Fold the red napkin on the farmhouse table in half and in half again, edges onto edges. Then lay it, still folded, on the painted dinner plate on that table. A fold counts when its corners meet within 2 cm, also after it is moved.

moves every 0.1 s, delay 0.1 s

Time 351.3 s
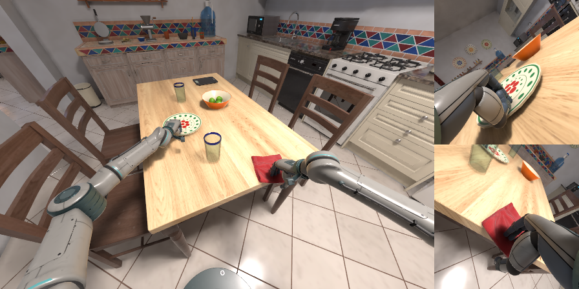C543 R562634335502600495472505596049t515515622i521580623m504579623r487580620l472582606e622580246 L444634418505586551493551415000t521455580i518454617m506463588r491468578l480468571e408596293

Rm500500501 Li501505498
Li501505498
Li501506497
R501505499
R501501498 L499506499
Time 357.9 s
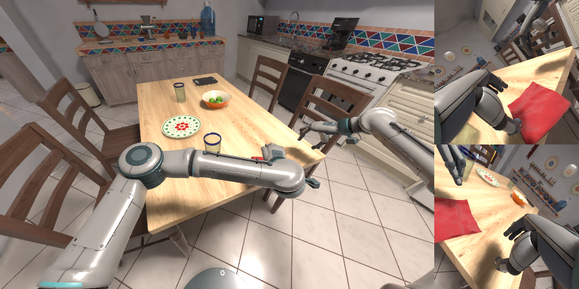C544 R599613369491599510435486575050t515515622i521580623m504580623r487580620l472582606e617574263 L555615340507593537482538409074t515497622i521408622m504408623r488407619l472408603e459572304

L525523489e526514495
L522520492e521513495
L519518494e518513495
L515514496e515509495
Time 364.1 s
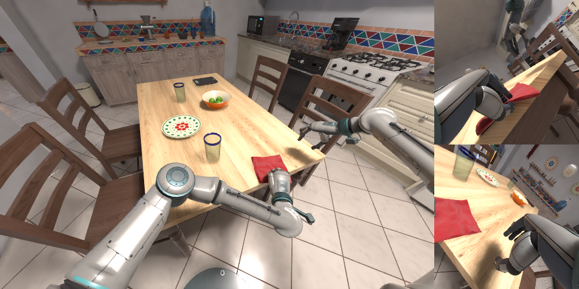C544 R599613369491599510435486575050t515515622i521580623m504580623r487580620l472582606e617574263 L563635339514574566485567428003t515462622i521444621m504444623r487447619l472445607e470586301

L500494504497500501500t500495500m500505500r500505500l501500500
L500490507496500501500t500495500i500502500m500505500r500503500l500502500
L500487510495500501500t499499499m500505500l500503499
L499486512494500501500i500503499m500505499
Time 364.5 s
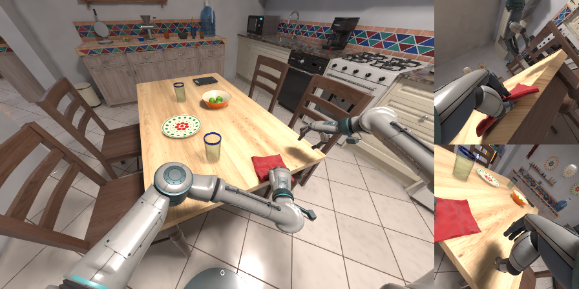C544 R599613369491599511435486575050t515515622i521580623m504580623r487580620l472582606e617573263 L562632341513578562484563424000t516460623i521444621m504448624r487452620l472448607e468585302

L499486511494500501500i500504499m500505499
L500489508495500501500
L500492506497500501500
Li500504499
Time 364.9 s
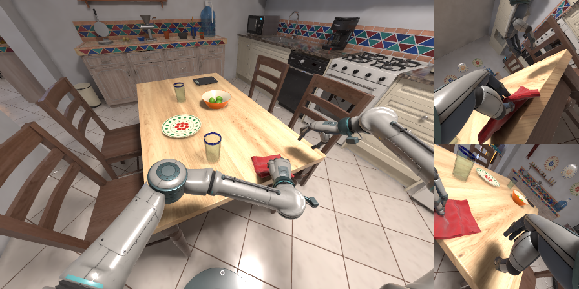C544 R599613369491599511435486575050t515515622i521580623m504580623r487580620l472582606e617573263 L562627345512583555483556419000t515463623i521446621m504451624r487452619l473451606e466583302

L500499501i500504499
Li500504499
Lt500492497i500502499m500503498
Lt501487496i499504499m501504498
Lt502483494i499506498m501505498
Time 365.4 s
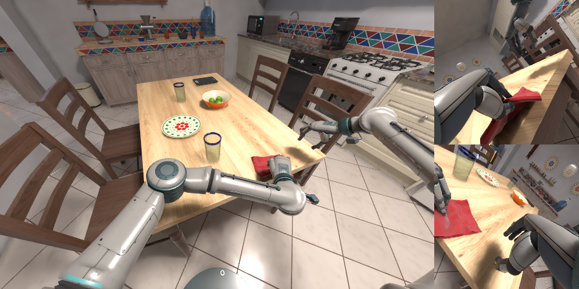C544 R599613369491599510435486575050t515515622i521580623m504580623r487580620l472582606e617573263 L562626345512583555483556419000t515463623i521448620m504451623r487452619l473451606e466583302

hold
hold
Lm500506497
Le501491500
Re500501500 Le506477498
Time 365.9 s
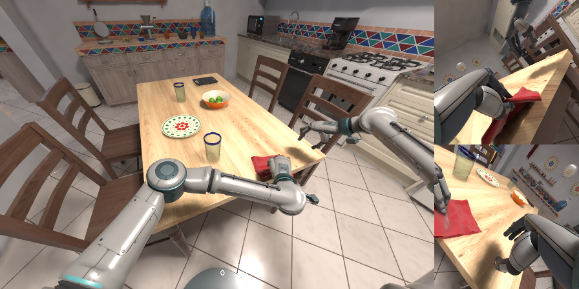C544 R599613369491599510435486575050t515515622i521580623m504580623r487580620l472582606e617573263 L562626345512583555483556419000t515462623i521448620m504451624r487452619l473451606e466583302

L501500499e510468496
Le511467494
L500500499499500500500e510471493
Le511472491
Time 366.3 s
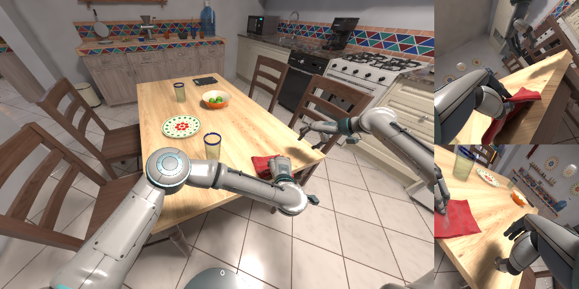C544 R599613369491599511435486575050t515515622i521580623m504580623r487580620l472582606e617573263 L562626345512583555483556419000t515462623i521448620m503451624r487452619l473451606e471568300

L500498502e509476491
L500494505
L500488510501500500500
L499482517
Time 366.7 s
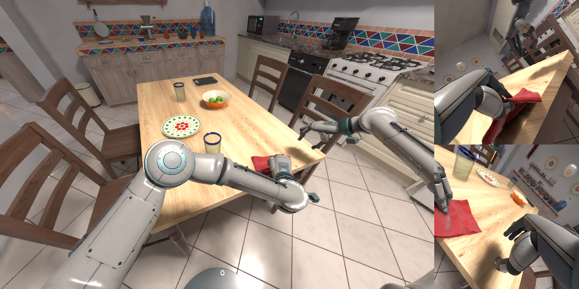C544 R599613369491599510435486575050t515515622i521580623m504580623r487580620l472582606e617573263 L562623347512583555483556419000t515462623i521448620m503451624r487452619l473451606e472561298

L499478521
L499476521501500500500
L499475522
L498475523502500499500
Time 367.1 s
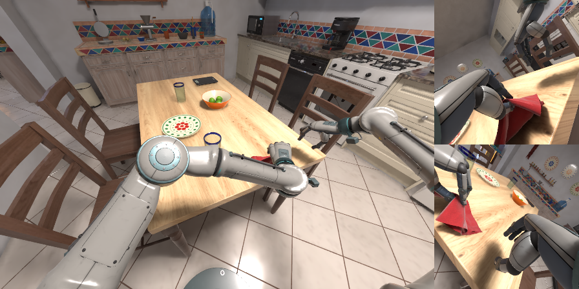C544 R599613369491599511435486575050t515515622i521580623m504580623r487580620l472582606e617573263 L562613357511582556483557420000t515462623i521448620m503451624r487452619l473451606e470559298

R499500502 L494477526
R497499507 L488478530
R495499513501500501500 L481478534501499500500
R492498520502500502500 L476479538e482501506
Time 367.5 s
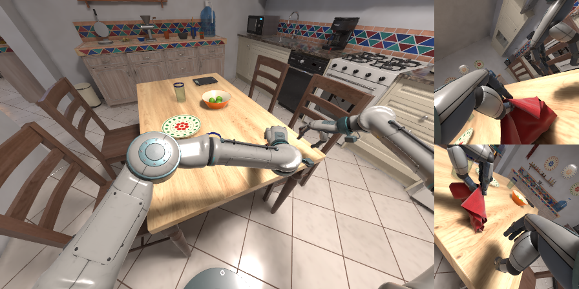C544 R598613371490599511435485575050t515515622i521580623m504580623r487580620l472582606e617573264 L558604368512581557484559421000t515462623i521448620m503451624r487452619l473451606e466558299

R490497524503501502500 L473480540501499500500e481503506
R489496526503501502500 L471481540501498499500e483503505
R489496527503500502500 L472480540
R489496527503500502500 L472480541501499500500
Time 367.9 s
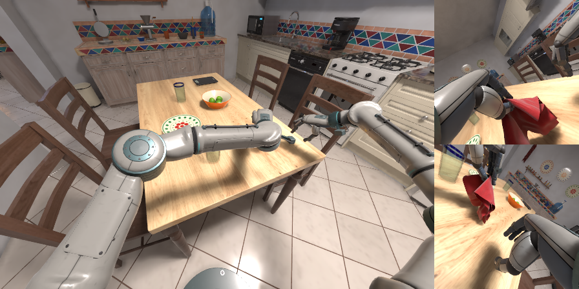C544 R593611383486598515436480574050t515515622i521580623m504580623r487580620l472582606e611572275 L545595387511580559486560421000t515462623i521448620m503451624r487452619l473451606e458559301

R488497527503501502500 L471481540501498500500
R489497527503501502500 L470482537
R489496527503500502500 L466484531501499500500
R489496526503500502500 L460489522502498499500
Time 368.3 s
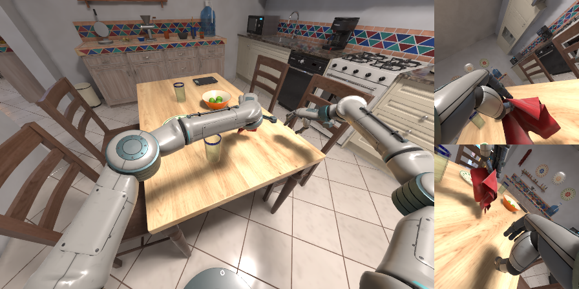C544 R588610395483597519437475574050t515515622i521580623m504580623r487580620l472582606e602571286 L531587403509580559487560421000t515462623i521448620m503451624r487452619l473451606e453560302

R488496526503501502500 L454494514503497499500e466500502
R487496525503501502500 L450498509504498500500
R483497522503500502500 L448500506504498500500
R477500517504500503500 L448501505503497499500
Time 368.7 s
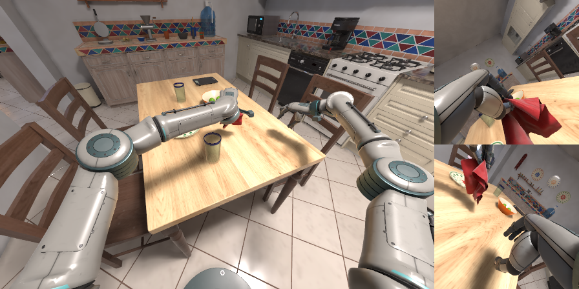C544 R583609405481596522438470573050t515515622i521580623m504580623r487580620l472582606e594572294 L513586408508577563490564424000t515462623i521448620m503451624r487452619l473451606e441559302

R472501511504500503500 L448500505503497499500e461503493
R469502506504499503500 L449500505503498500500e463505492
R466502505504499503500 L448501505503498500500e465505490
R465502504504499503500 L447501505504497500500
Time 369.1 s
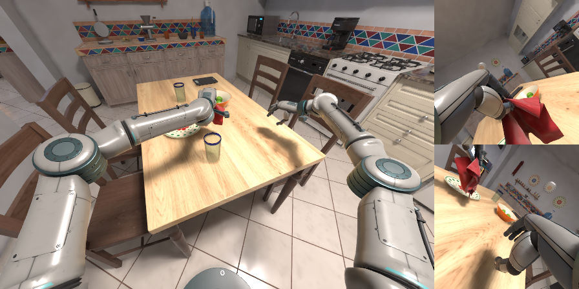C544 R568609410475593528439463570050t515515622i521580623m504580623r487580620l472582606e590574297 L487586411506573568494568427000t515462623i521448620m503451624r487452619l473451606e420560298

R466503504503499503500 L448501506504497500500
R466503504503499504500 L450501507503498500500
R465503504504499504500 L456503510503498500500
R464503504504499504500 L465506516504498499500
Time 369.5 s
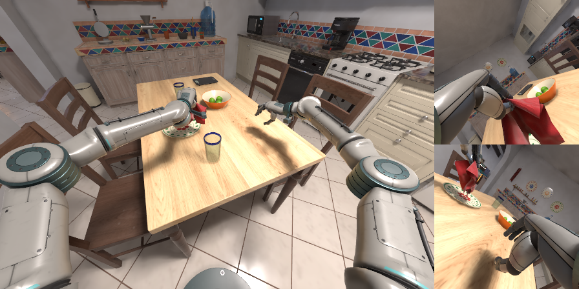C544 R553610412470590533440456567050t515515622i521580623m504580623r487580620l472582606e590575297 L465586414503570572496572430000t515462623i521448620m503451624r487452619l473451606e409563293

R465503504504499504500 L473509520505499499500
R465503505504499503500e493508504 L479511524506500500500
R465503505504499503500 L481511525506500500500
R464503504503499504500 L482512525506500500500
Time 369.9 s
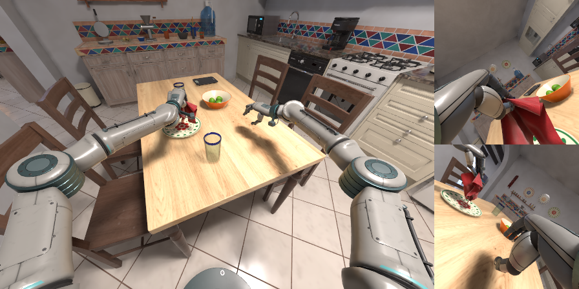C544 R537611414465586537442449563050t515515622i521580623m504580623r487580620l472582606e586578300 L455590424503564577497577436000t515462623i521448620m503451624r487452619l473451606e410570296

R465503504503500504500 L482512525506500500500
R464503504504499503500 L482511525506500500500
R467503504504499503500 L483511524506499499500
R470503504503499503500 L484510522506499499500
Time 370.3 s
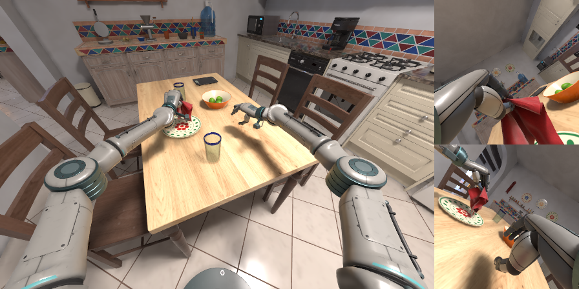C544 R523612416461583541443444560050t515515622i521580623m504580623r487580620l472582606e582580302 L448594434503558582497582442000t515462623i521448620m503451624r487452619l473451606e415578299

R472502503503499503500 L486509520506500500500
R478502503503500502500 L488506516505500500500
R485501502502500502500 L491508510
R493500501 L496505504
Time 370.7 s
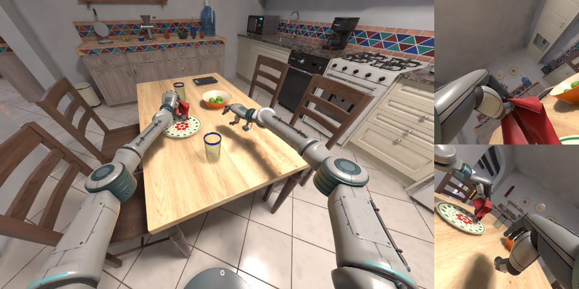C544 R511613418457579544445439557050t515515622i521580623m504580623r487580620l472582606e576583304 L442598442504552585498585448000t515462623i521448620m503451624r487452619l473451606e431588303

hold
L500498500
hold
hold
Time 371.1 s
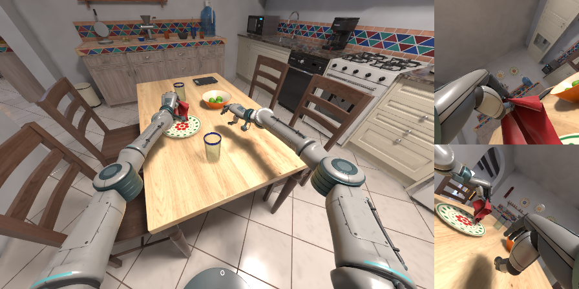C544 R511613418457579544445438557050t515515622i521580623m504580623r487580620l472582606e575583305 L442598442504551586498586449000t515462623i521448620m503451624r487452619l473451606e432588304

hold
hold
hold
hold
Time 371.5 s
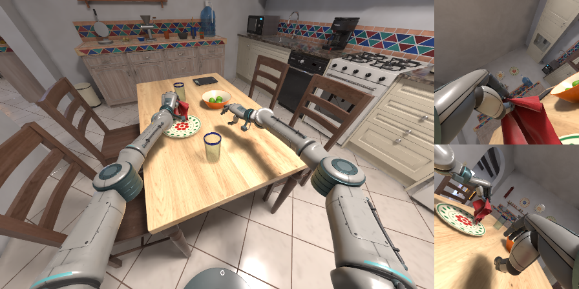C544 R511613418457579544445438557050t515515622i521580623m504580623r487580620l472582606e575583305 L442598442504551586498586449000t515462623i521448620m503451624r487452619l473451606e432588304

hold
hold
hold
hold
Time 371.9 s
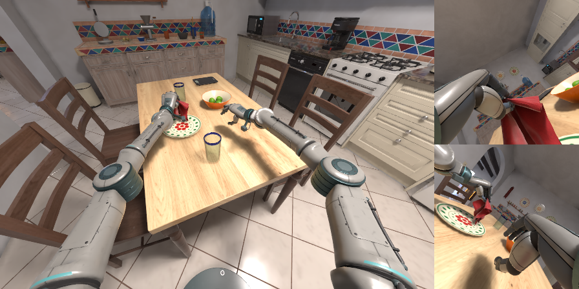C544 R511613418457579544445438557050t515515622i521580623m504580623r487580620l472582606e575583305 L442598442504551586498586449000t515462623i521448620m503451624r487452619l473451606e432588304

hold
hold
R502496496 L501497497499500500500
R504492493499500500500 L503491493
R507489491498501500500 L504486488498500500500
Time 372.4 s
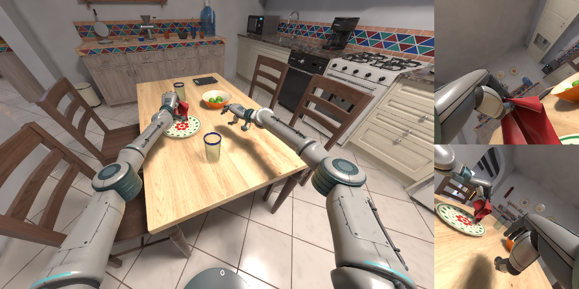C544 R511613417457579544445438557050t515515622i521580623m504580623r487580620l472582606e576583304 L442598442504552585498586448000t515462623i521448620m503451624r487452619l473451606e430588303

R510484487497501500500 L506483484496500501500
R513480484497501501500 L508483480495500501500
R515476480496501501500 L509480476494500500500
R517473477495501501500 L510476472493501500500
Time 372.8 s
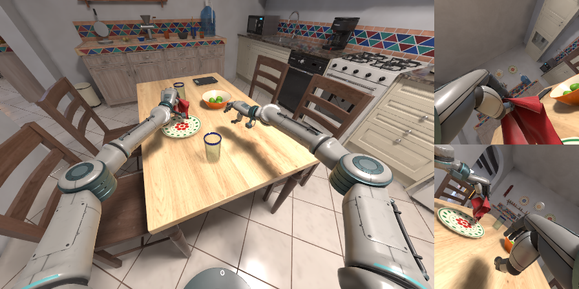C544 R515606412457580542447440560050t515515622i521580623m504580623r487580620l472582606e584576301 L445591435503556583498583444000t515462623i521448620m503451624r487452619l473451606e417580299

R519470475495502501500 L511472469492501500500
R520469474494502501500 L512472468492500500500e482464482
R519469474494501501500e519475477 L514473467492501500500
R516471474494501501500e517479477 L514476467491502500500
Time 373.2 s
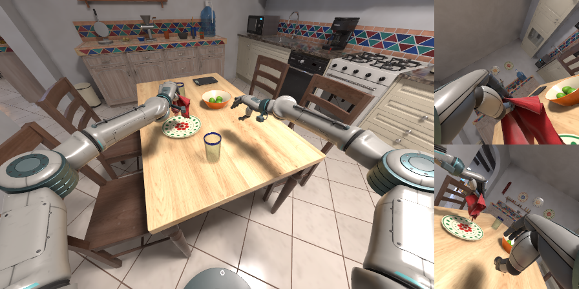C544 R523593401457582537450444566050t515515622i521580623m504580623r487580620l472582606e594563292 L449580422503564577498577436000t515462623i521448620m503451624r487452619l473451606e407564292

R510474472494502501500t500503500i500499500m500499500r500498500l500498501e515479477 L515478466490503500500
R504476469494502501500t501507499i500497500m500498500 L518481463489505499500
R498479468493502502500t500502500i500499500m500499500 L520485461488506498500
R494480467493503502500t500505500i500497500m500498500l500499500 L521487461488507498500e493481481
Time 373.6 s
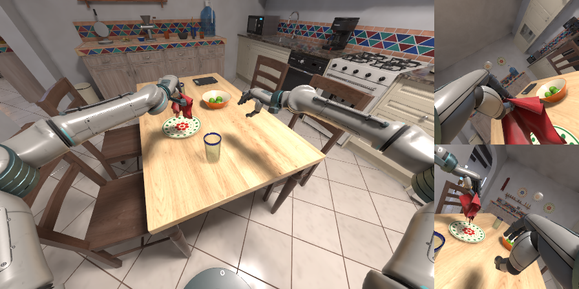C544 R528580387456584531453449573044t515519621i521578623m504579623r487579620l472580607e602552279 L457571404508575565494566425000t515462623i521448620m503451624r487452619l473451606e401549282

R493481467493503502500t500499500i500499500m500499500 L521487461488508498500e493485482
R493481467492503503500t500504500i500496500m500498500 L521487460488508498500e494487484
R493481466492503503500t500497500i500501500m499500500 L521487460487507498500e495488485
R493481466493502502500m500501500 L520487461487507498500
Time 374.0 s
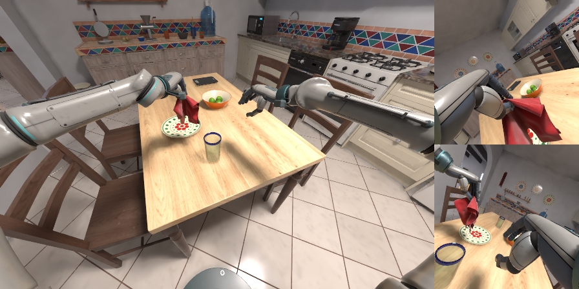C544 R525572372454585524459456580040t515521622i521575623m504577623r487579620l472580607e604542268 L466565386516585550487552415000t515462623i521448620m503451624r487452619l473451606e398543274

R493481466493502502500m500501500 L521487461487508498500
R493482467493503502500e503491479 L521487461488508498500
R493485473494502502500e505499486 L520488462488507498500
R495489480495501501500e506504493 L520489463488507499500
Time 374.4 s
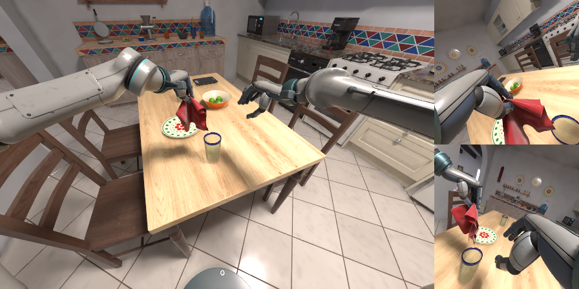C544 R522563358452586518464463586045t515518622i521577623m504578623r487579620l472580607e606538259 L476560368524592531479536409000t515462623i521448620m503451624r487452619l473451606e398540270

R498494488e505505497 L517490468490506499500
R499498496499500500500 L513493477493504499500
L507496487495503499500
L503499495
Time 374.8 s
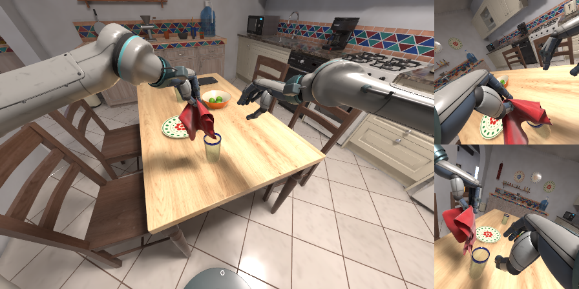C544 R521561353451586515466465587045t515518622i521577623m504578623r487579620l472580607e607540258 L482556355527595517472525407000t515462623i521448620m503451624r487452619l473451606e398538268

hold
hold
hold
hold
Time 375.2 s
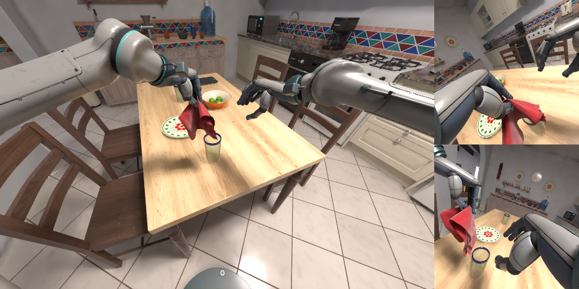C544 R521561353451586515465465587045t515518622i521577623m504578623r487579620l472580607e607540258 L483556355527595516472523407000t515462623i521448620m503451624r487452619l473451606e398538268

hold
hold
hold
hold
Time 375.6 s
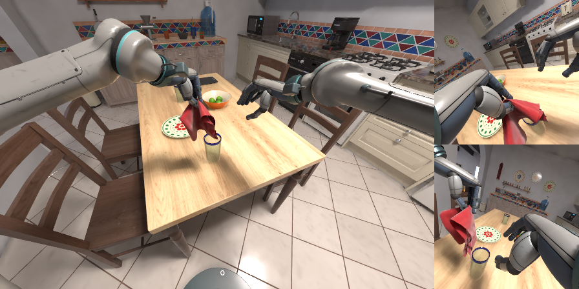C544 R521561353451586515465465587045t515518622i521577623m504578623r487579620l472580607e607540258 L483556355527595516472523407000t515462623i521448620m503451624r487452619l473451606e398538268

hold
hold
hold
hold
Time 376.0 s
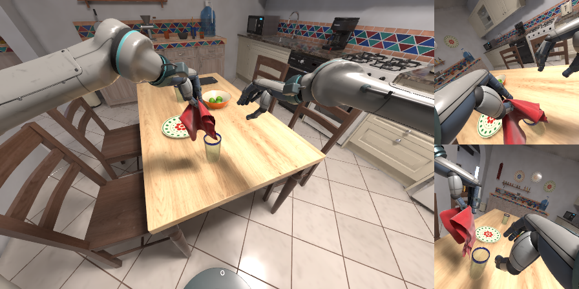C544 R521561353451586515465465587045t515518622i521577623m504578623r487579620l472580607e607540258 L483556355527595516472524407000t515462623i521448620m503451624r487452619l473451606e398538268

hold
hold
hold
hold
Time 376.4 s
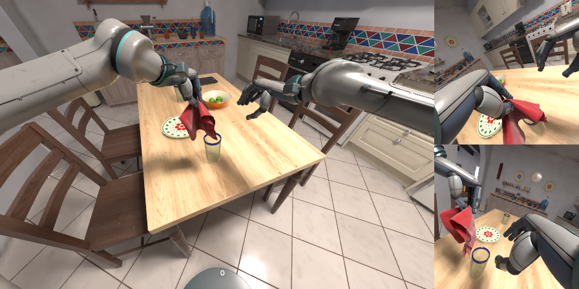C544 R521561353451586515465465587045t515518622i521577623m504578623r487579620l472580607e607540258 L483556355527595516472524407000t515462623i521448620m503451624r487452619l473451606e398538268

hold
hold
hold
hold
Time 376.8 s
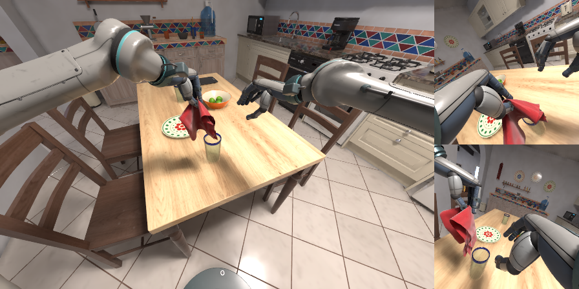C544 R521561353451586515465465587045t515518622i521577623m504578623r487579620l472580607e607540258 L483556355527595516472524407000t515462623i521448620m503451624r487452619l473451606e398538268

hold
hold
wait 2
R501499501502502502500 L499500504499497500500
R501497503504504503500e503503497 L498499508499495499500
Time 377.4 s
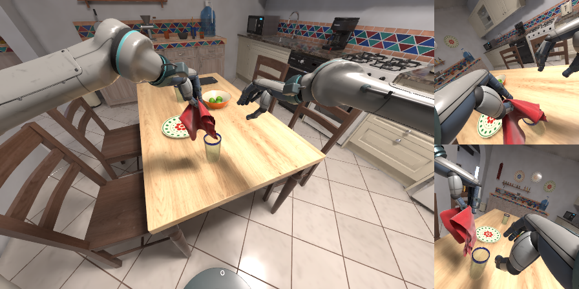C544 R521561354451586515466465587045t515518622i521577623m504578623r487579620l472580607e607540257 L483556355527595516472523407000t515462623i521448620m503451624r487452619l473451606e398537269

R500496506506506505500e503504497 L498499513498492498500
R500495508509507507500e502501496 L497499519497488497500
R500495509511509507500e500496493 L496499522496487497500
R500495509510509507500e496491492 L496498521496487498500
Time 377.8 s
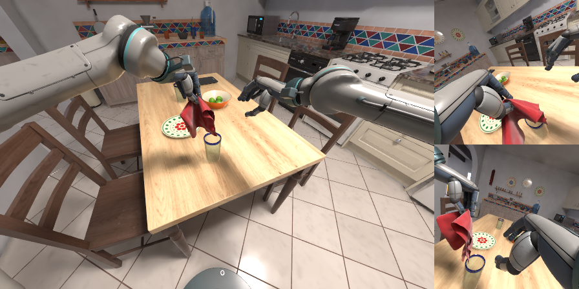C544 R521559356447580527476455586045t515517622i521577623m504578623r487579620l472580607e608541256 L482556360528595516484521404000t515462623i521448620m503451624r487452619l473451606e401536270

R499495507509507507500e497495496 L496499519497488498500
R498496506508506506500 L497498517498489498500
R498497506508506506500 L497499516497489498500
R500496508509508507500 L497499519496488498500
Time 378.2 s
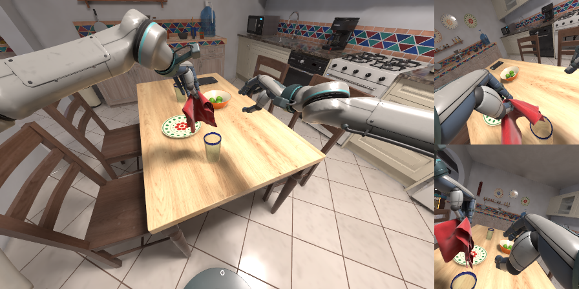C544 R520557361443569545492440580045t515517622i521577623m504578623r487579620l472580607e609543257 L480555370528595516504516401000t515462623i521448620m503451624r487452619l473451606e410532275

R501495510511509508500 L497499521496487497500
R500494511511510508500 L497498522497487497500
R498494510511510508500 L496498521497487497500
R494495508511509508500 L496499519497487498500
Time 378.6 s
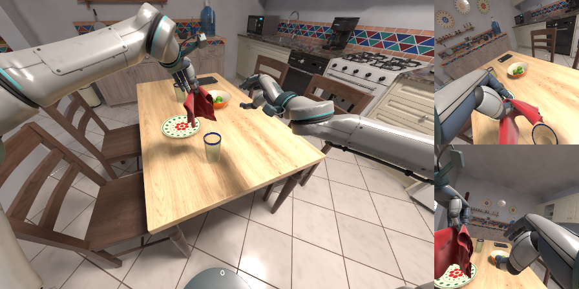C544 R520554365444554563510429569045t515517622i521577623m504578623r487579620l472580607e611552264 L478554379529594516524509403000t515462623i521448620m503451624r487452619l473451606e418531279

R489498507510508508500 L497499517497489498500
R482501505509507507500 L498499513498491498500
R475503503509507506500 L497500510498492499500
R471504502509507506500 L497500508498493499500
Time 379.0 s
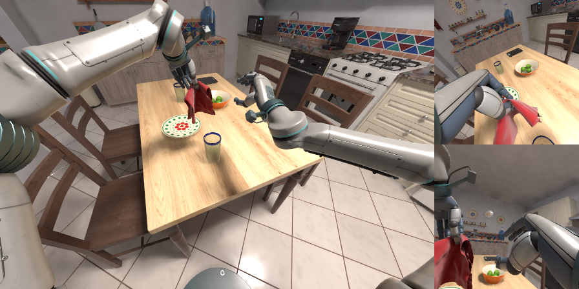C544 R514552368447537576525421556045t515517622i521578623m504578623r487579620l472580607e606553275 L477554385529594517539504408000t515462623i521448620m503451624r487452619l473451606e426531283

R470505502508507506500 L499499506499494499500
R471505502508507506500 L500499506499495499500
R474505502507506505500 L499500506499495499500
R480504501505505504500 L499500505499496499500
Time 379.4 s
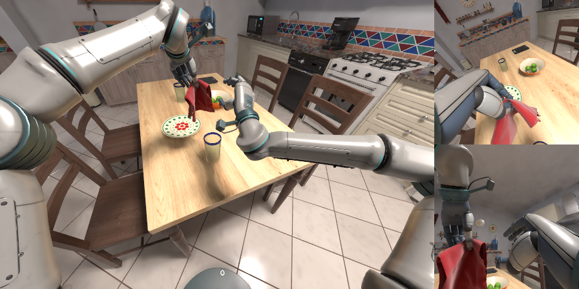C544 R501554369452523585537418543045t515517622i521578623m504578623r487579620l472580607e593552289 L477553388529594517547501412000t515462623i521448620m503451624r487452619l473451606e430531285

R487502500504503503500 L499500503499497499500
R495500500
hold
hold
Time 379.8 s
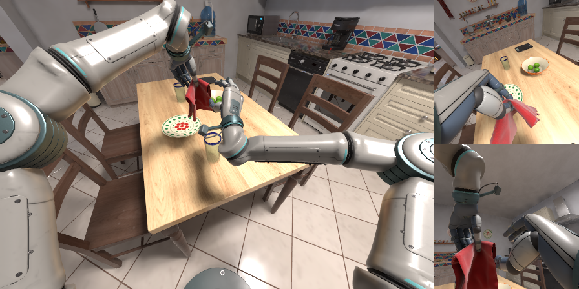C544 R497554369455517588542417538045t515517622i521577623m504578623r487579620l472580607e589553292 L476553389530594517551500414000t515462623i521448620m503451624r487452619l473451606e432531286

hold
hold
hold
R500500500
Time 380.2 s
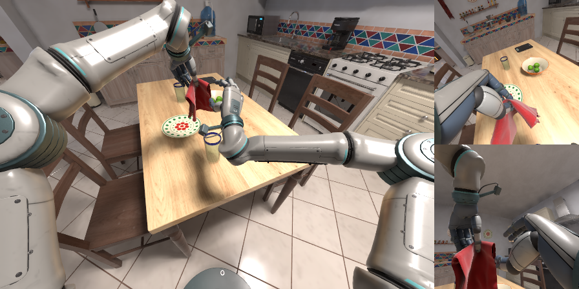C544 R497554369455517588542417538045t515517622i521577623m504578623r487579620l472580607e589553292 L476553389530594517551500414000t515462623i521448620m503451624r487452619l473451606e432531286

hold
hold
hold
hold
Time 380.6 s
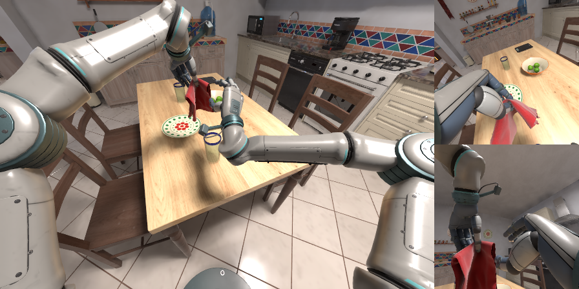C544 R497554370455517588542417538045t515517622i521577623m504578623r487579620l472580607e589553292 L476553389530594517550500414000t515462623i521448620m503451624r487452619l473451606e431531286

hold
hold
hold
hold
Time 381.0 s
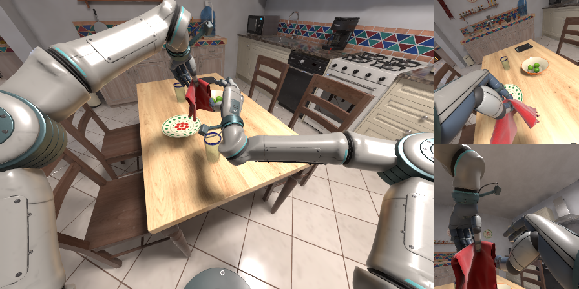C544 R497554370455517588542417538045t515517622i521577623m504578623r487579620l472580607e589553292 L476553389530594517550500414000t515462623i521448620m503451624r487452619l473451606e431531286

hold
R499500501498501502500t500502500i500499500m500498500r500498500l500499500
R498499502496502504500t500504500i500498500m500499500
R496498504493503507500t500501500i500499500
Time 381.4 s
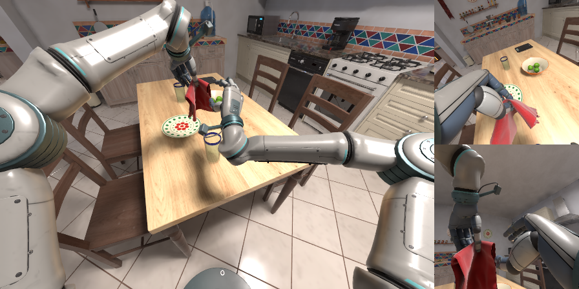C544 R496554370455518588544419539044t515518622i521577623m504577623r487578620l472579607e588553293 L476553389530594517550500414000t515462623i521448620m503451624r487452619l473451606e431531286

R495498505490504509500m500499500
R494497506489504510500e489505509
R494496506489504510500e488510511
R495497507489505510500e487512512
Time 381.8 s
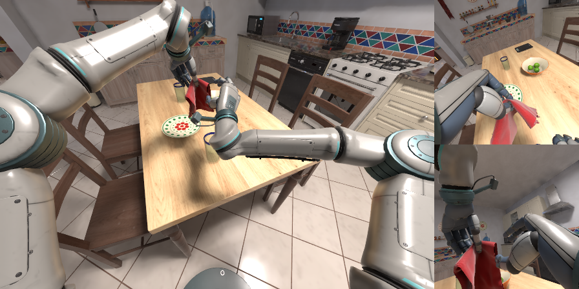C544 R494553372457525587557432547042t515519622i521576623m504576623r487577620l472579607e583556297 L476553389530594517551500414000t515462623i521448620m503451624r487452619l473451606e432531286

R494497507490505510500e486512512
R494498508492504508500e486510510
R494500509494502506500e488508508
R494502511496501504500
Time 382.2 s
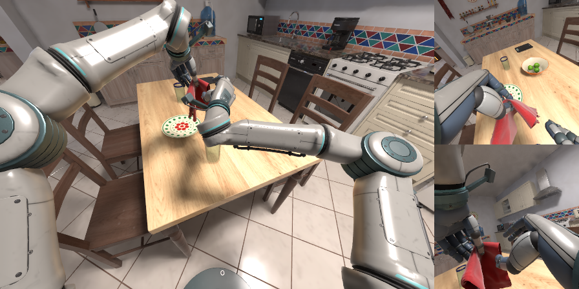C544 R493552375459531586567446551042t515519622i521576623m504576623r487577620l472579607e579559300 L476553389530594517551500414000t515462623i521448620m503451624r487452619l473451606e432531286

R494504512
R494505512
R494504512
R495504512
